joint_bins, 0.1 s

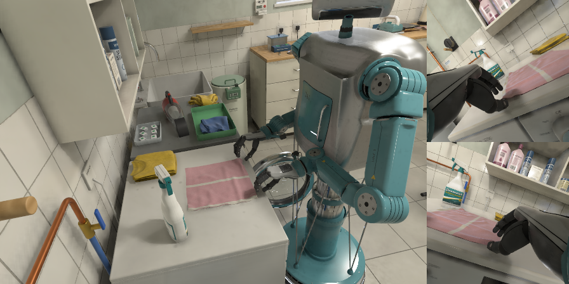R joints -28 8 -16 120 -22 -14 46, 366 -119 883, 55 38 -74, 83 -15 54, 24, tips 15 27 124, 21 66 125, 4 66 125. L joints 23 33 -89 119 -54 -90 105, 354 96 883, 60 -8 -80, -79 -19 -58, 24, tips 15 -27 124, 21 -66 125, 4 -66 125. Torso joints 376. Base. Camera 584 782 1555, -9 -84 -53, -98 17 -10

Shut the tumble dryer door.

126 127 128 129 127 129 127 64 128 128 128 128 128 128 128 128 128 127 128 128 128 127 127 128 63 128 128 128 128 128 128 128 128 128 128 128 128 128
